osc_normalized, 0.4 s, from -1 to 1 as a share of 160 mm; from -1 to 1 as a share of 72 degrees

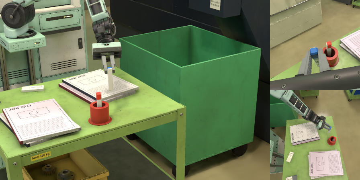R 795 37 1059, 80 -32 -50, -38 -93 0, 17. Camera 2230 -689 1645, -80 46 -39, 51 86 -2

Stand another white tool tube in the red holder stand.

[0.109, -0.303, -0.016, 0.000, 0.000, 0.000, 1.00]
